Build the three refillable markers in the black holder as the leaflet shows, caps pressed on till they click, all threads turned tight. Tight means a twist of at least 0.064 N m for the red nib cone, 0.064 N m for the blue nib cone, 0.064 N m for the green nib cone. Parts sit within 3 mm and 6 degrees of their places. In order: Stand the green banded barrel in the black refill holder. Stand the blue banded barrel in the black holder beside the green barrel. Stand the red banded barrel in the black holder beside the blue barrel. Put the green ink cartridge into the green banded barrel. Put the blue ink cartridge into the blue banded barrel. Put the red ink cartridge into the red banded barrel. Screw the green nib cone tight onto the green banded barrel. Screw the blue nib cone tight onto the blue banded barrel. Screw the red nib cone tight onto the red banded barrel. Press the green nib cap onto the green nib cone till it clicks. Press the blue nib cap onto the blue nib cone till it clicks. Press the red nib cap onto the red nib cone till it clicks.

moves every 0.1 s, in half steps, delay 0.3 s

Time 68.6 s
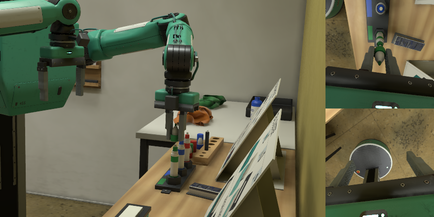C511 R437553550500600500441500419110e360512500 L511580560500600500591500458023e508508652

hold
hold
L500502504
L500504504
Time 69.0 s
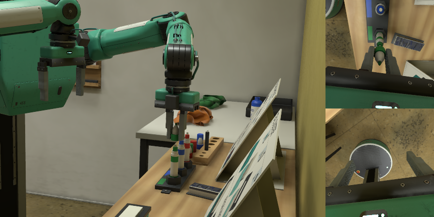C511 R437553550500600500441500419110e360511500 L511580560500600500591499458023e508507652

L500508504
L498510502
L498514502
L500518502
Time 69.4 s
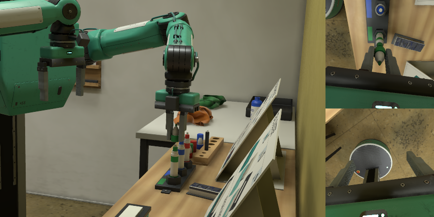C511 R437553550500600500441500419110e360512500 L511581560500600500591500458023e508508652

L500520502500500500500
L500518502
L500512504
L500508504
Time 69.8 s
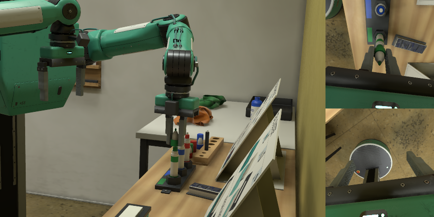C511 R437553550500600500441500419110e360512500 L511584560500600500591500458023e509510652

hold
hold
L500498502500550500500e498506494
L498498502500600500500
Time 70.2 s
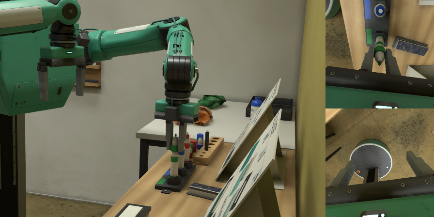C511 R437553550500600500441500419110e360512500 L511588560500600500591500458023e509512652

L500498502500616500500
L500500502500616500500e502518496
L500500502500618500500
L500500502500618500500e502516500
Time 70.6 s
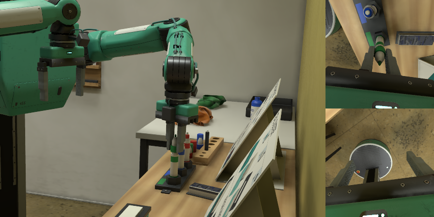C511 R437553550500600500441500419110e360512500 L511588560500600501569500428023e509513652

L500500502500616502500
L500500502500616502500e500512498
L498500504498618500500
L498500504498618500500
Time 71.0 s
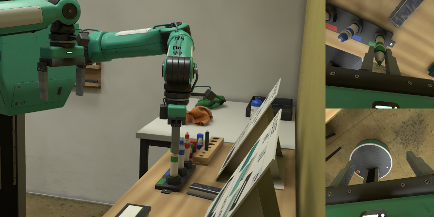C511 R437553550500600500441500419110e360512500 L511588560501600501487501401023e510516652

L500500502500616500500e500514496
L500500502502618500500
L498500502500618500500e500512498
L500500502500618500500
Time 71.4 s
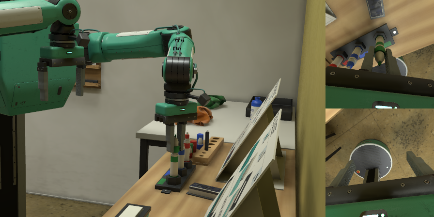C511 R437553550500600500441500419110e360512500 L511588560501600500415501448023e511519653

L500500502500618500500e500512498
L500500502500618500500
L500500504500616500500e500510498
L500500504500616500500
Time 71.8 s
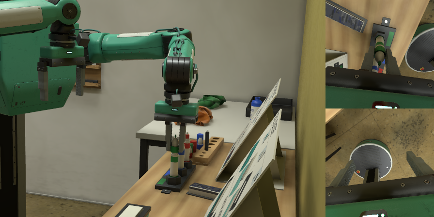C511 R437553550500600500441500419110e360512500 L511588560501600500406500534023e511521653

L500500502500618500500e498506496
L500500502500618500500
L500500502500618500500
L500500502500608500500e498508494
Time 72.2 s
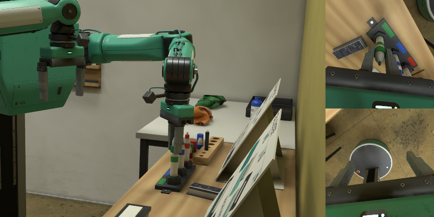C511 R437553550500600500441500419110e360512500 L511588560500600500468500595023e511523653

L500500502500566500500
L500500502500524500510
hold
hold
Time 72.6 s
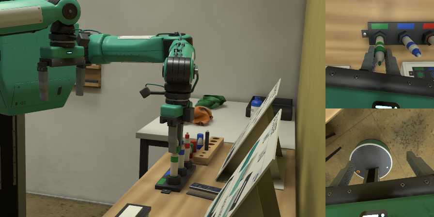C511 R437553550500600500441500419110e360512500 L511589560500600501552499586023e511524653

hold
L498496504498492498500
L498496504498450498500
L500498502500406500500e496496494
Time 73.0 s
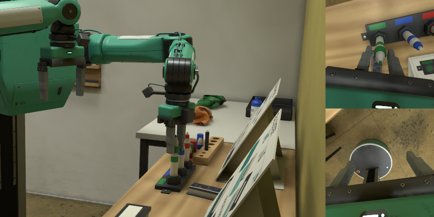C511 R437553550500600500441500419110e360512500 L511589560500600501561499580033e511524653

L500498502500386500500
L500496502500382500500
L500498504500382500500e498496496
L498500504500382500500
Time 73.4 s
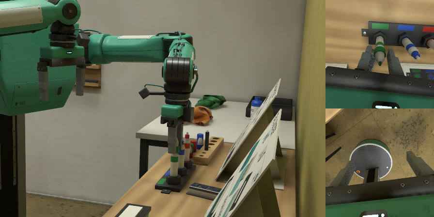C511 R437553550500600500441500419110e360512500 L511589560500600500527499596033e511523653

L498498502500384498500e496494494
L500498502500384500500
L500496502500384500500e496492496
L500498504500382500500
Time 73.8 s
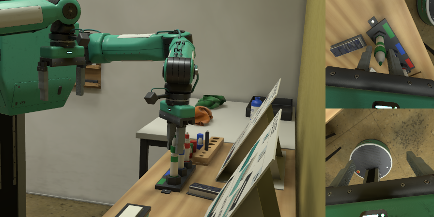C511 R437553550500600500441500419110e360511500 L511589560500600500442500581033e511522653

L498498504500382498500
L500498504500384498500e496490496
L500498502500384500500
L500498502498382500500
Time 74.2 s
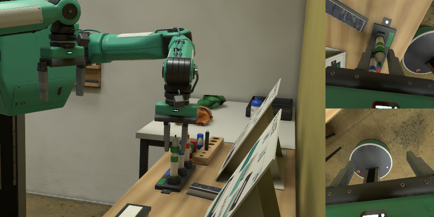C511 R437553550500600500441500419110e360512500 L511589560500600501400500506033e511520653

L500500502498382500500e496490494
L500498504500382500500
L498496504500382500500
L498498502500382500500e496496494
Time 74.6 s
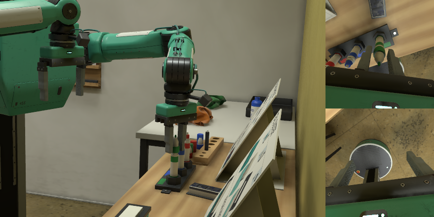C511 R437553550500600500441500419110e360512500 L511589560501600501433501426033e511518652

L500498502500384498500
L500498502500384498500e494490494
L500498504498382500500
L500496504498390500500e496488496
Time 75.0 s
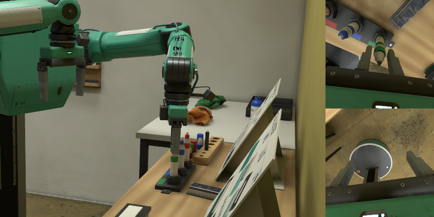C511 R437553550500600500441500419110e360512500 L511589560500600501517501401033e510515652

L498498502500434500500
L498498502500476500500
hold
hold
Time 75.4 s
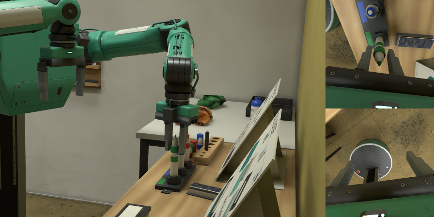C511 R437553550500600500441500419110e360511500 L511589560500600500589500454033e509512651

L500498502500502500484
hold
hold
hold
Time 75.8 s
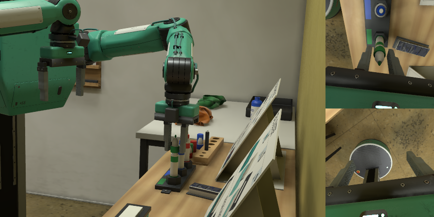C511 R437553550500600500441500419110e360511500 L511589560500600500591500459033e509512651

L500498504500508500500
L498498504500550500494
L498498504500594500500e502514500
L500498502500614500500
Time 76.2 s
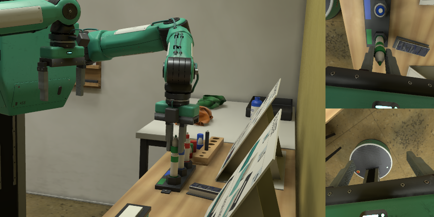C511 R437553550500600500441500419110e360512500 L511589560500600501590500457023e509512651

L500498502500616502500e502518498
L500500504500616502500
L500498504500616500500e502514500
L498498502500618500500
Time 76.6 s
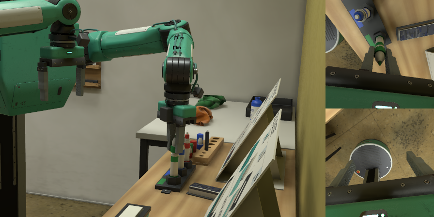C511 R437553550500600500441500419110e360512500 L511589560501600500551500414023e510514652

L500498502500618500500e500514496
L500500504500618500500
L500498504500616500500e500510496
L500498502500616500500
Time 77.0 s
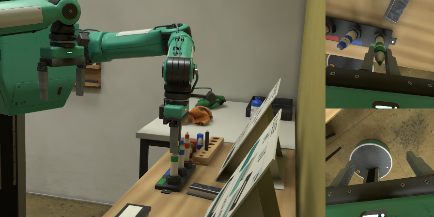C511 R437553550500600500441500419110e360512500 L511589560500600500466500406023e510517652

L500498502500618500500
L500498502500618500500e500514498
L500498502500618500500
L500498502500618500500e498506496
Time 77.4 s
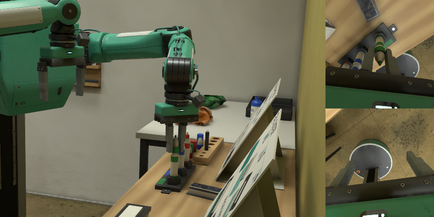C511 R437553550500600500441500419110e360512500 L511589560500600500405500468023e511519653

L500500502500618500500
L498498502498616500500e500508500
L498498504498616500500
L500498502500618500500e498508496
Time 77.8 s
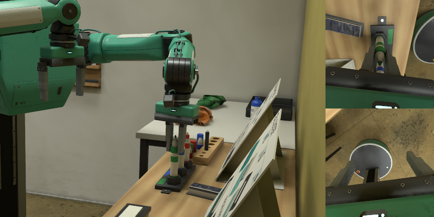C511 R437553550500600500441500419110e360511500 L511589560500600501416499555023e511522653

L500498502500618500500
L500498502498618500500e500508498
L500498502498608500500
L500498502500568500500
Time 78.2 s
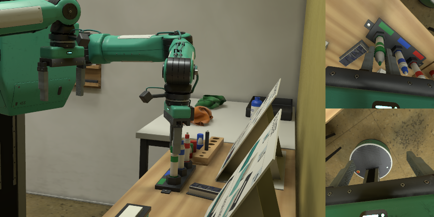C511 R437553550500600500441500419110e360512500 L511589560500600501490499599023e511523653

L498498502500524500510
hold
hold
hold
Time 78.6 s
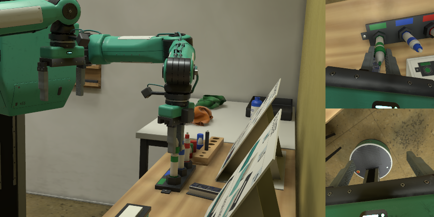C511 R437553550500600500441500419110e360512500 L511589560500600501559499581023e511524653

L500498504500492500500
L500498504500450500500e498494498
L500498502498406500500
L500498502498386498500
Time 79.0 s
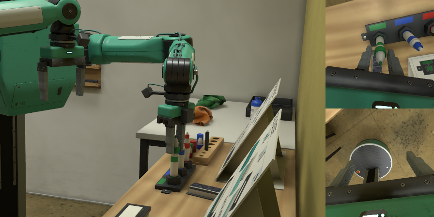C511 R437553550500600500441500419110e360512500 L511589560500600501560499580033e511524653

L500498504500384498500e496494492
L498498502500384500500
L498496502500382500500
L500498504500382500500e498498496
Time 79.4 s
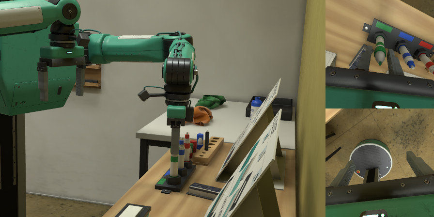C511 R437553550500600500441500419110e360511500 L511589560501600500494500600033e512524653

L500498502500382500500
L500498502500384500500e496492494
L498500502500382500500
L500498502500382500500e496492496
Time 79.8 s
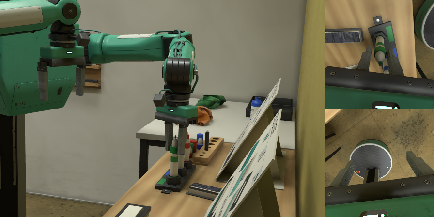C511 R437553550500600500441500419110e360512500 L511589560500600500419500558033e511522653

L500498504500382500500
L500496504500382498500
L498498504500382498500e496492496
L500498502500384500500
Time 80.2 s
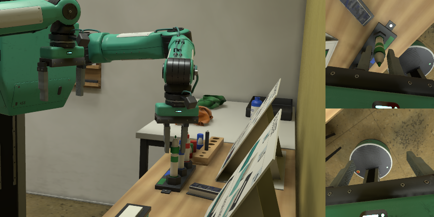C511 R437553550500600500441500419110e360512500 L511589560500600501404500473033e511520652

L500498502498384500500e496488496
L500498504498384500500
L498496504500382500500
L500498502500382500500e494492492
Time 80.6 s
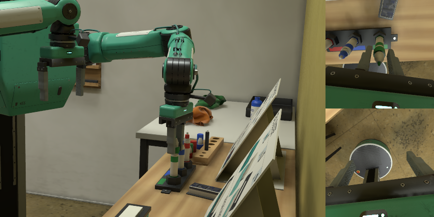C511 R437553550500600500441500419110e360512500 L511589560500600501461501408033e510518652

L500498502500390498500
L498498502500432498500
hold
hold
